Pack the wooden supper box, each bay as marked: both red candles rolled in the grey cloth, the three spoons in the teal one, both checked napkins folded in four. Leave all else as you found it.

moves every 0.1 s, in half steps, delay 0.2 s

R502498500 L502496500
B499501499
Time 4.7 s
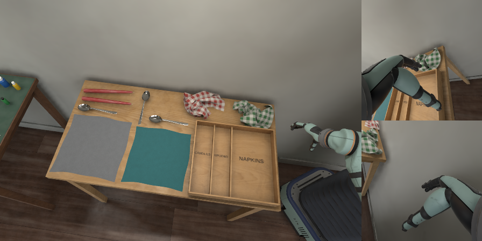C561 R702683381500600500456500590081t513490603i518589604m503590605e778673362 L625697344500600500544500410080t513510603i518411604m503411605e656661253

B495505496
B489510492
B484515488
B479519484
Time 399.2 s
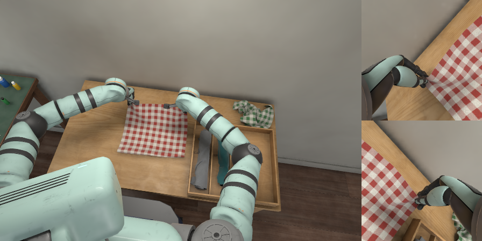C561 R512719384498598483513518598000t514541604i518546607m504531600e557664311 L452719392498599483487483402000t513458603i519456606m504465603e390661332

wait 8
Lm501505497
hold
hold
hold
hold
hold
hold
hold
R500492500 L498492502
R502486504 L496486504
R503480506 L495482508
R503478506 L493478509
R503476508 L493476509
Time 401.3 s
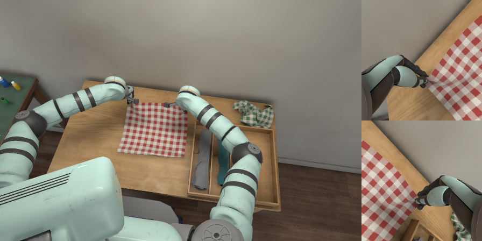C561 R512717385498598483513518598000t514541604i518546607m504531600e557663311 L452717393498599483487483402000t513458603i519456606m504465603e390660333

R503476510 L493476509
R503476508 L495476510
R501476508 L497476508
R501476508 L499478508
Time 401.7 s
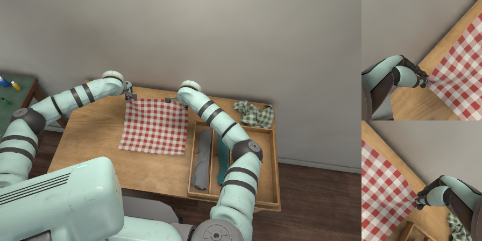C561 R513713388497598482513518598000t514541604i518546607m504531600e557661313 L450713396498599483487483402000t513458603i519456606m504465603e390658334

R501478508 L499478508
R501478508 L501476508
R501474508 L501474508
R501474508 L501474508
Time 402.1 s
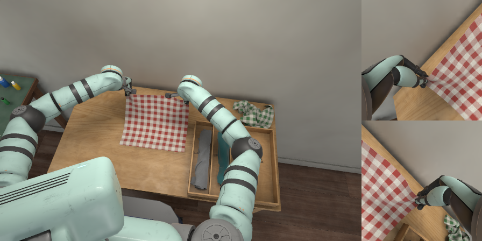C561 R513708390498598482513518598000t514541604i518546607m504531600e556658314 L450708398498599483487483402000t513458603i519456606m504465603e391655335

R501476506 L501476508
R501478506 L501478506
R501480506 L502480504
R500482504 L500482504
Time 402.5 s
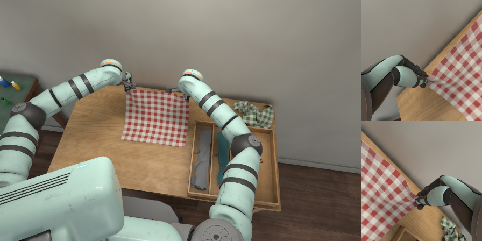C561 R514704392497598483513518598000t514541604i518546607m504531600e555657315 L451704400498599483487483402000t513458603i519456606m504465603e392654336

R500486502 L500486502
L500490500
hold
hold
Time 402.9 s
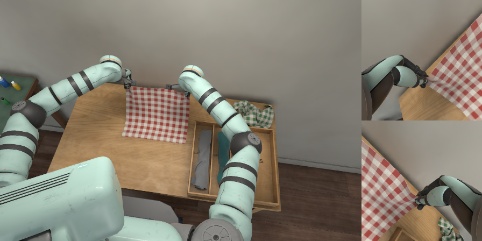C561 R514701394498598483513518598000t514541604i518546607m504531600e554655316 L451701402498599483487483402000t513458603i519456606m504465603e393652336

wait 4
R499486488 L499488488
R498476478502500498500 L498476478
R497468470 L497468470502500500500
R495464463502500500500 L495464463
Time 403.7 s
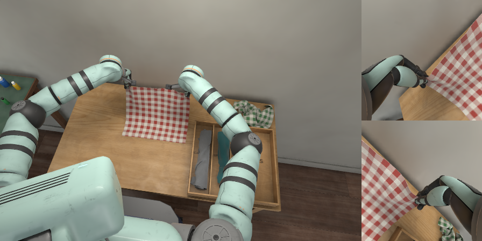C561 R514700392498599483513517598000t514541604i518546607m504531600e556654315 L451700400498599484487483402000t513458603i519456606m504465603e390651336

R496462459 L496462459
R496460459500500500500 L496460459500500500500
R496458459500500500500 L496458459502500500500
R496458457 L496458457
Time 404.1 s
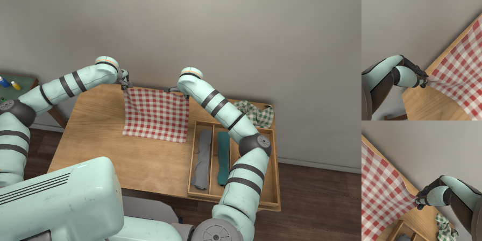C561 R513694386498599485513515598000t514541604i518546607m504531600e561652314 L450694394498599485487485402000t513458603i519456606m504465603e386649335

R494460457500500500500 L496460457500500500500
R494460459 L496462459
R495462461500500500500 L495462461500500500500
R495464461 L495464461500500500500
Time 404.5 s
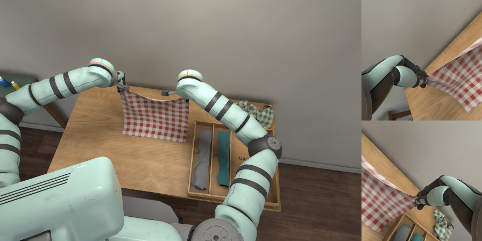C561 R511684376498599486513514598000t514541604i518546607m504531600e567647311 L449684384498599487487487402000t513458603i519456606m504465603e379643333

R495464461500500500500 L495466461500500500500
R497464462502500498500 L495464461
R495466461 L495464461500500500500
R495466461500500500500 L495466461502500500500
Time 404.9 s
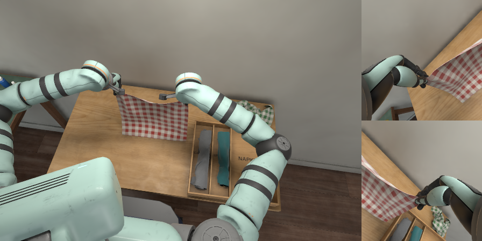C561 R510677368498599488513512598000t514541604i518546607m504531600e571642310 L448677376498599488487488402000t513458603i519456606m504465603e374637332

R495468461 L495468461
R495472463500500500500 L497472462500500500500
R495478463 L497476464500500500500
R495482463500500500500 L495482463500500500500
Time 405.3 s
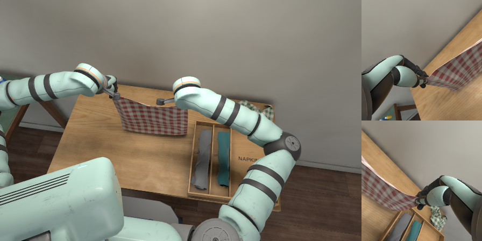C561 R509670360499599489513511599000t514541604i518546607m504531600e573636308 L446670368498599489487489401000t513458603i519456606m504465603e371632331

R495484463 L495486463
R495488461500500500500 L495488461500500500500
R495488461 L495490461
R495490461 L495490461
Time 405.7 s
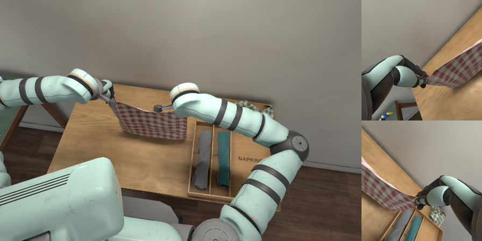C561 R508667353499599489513511599000t514541604i518546607m504531600e575633307 L446667361499599490487490401000t513458603i519456606m504465603e369629329

R495492461 L495490461
R495492461 L497492462
R495492465 L497492466
R497492470e502494498 L497492470
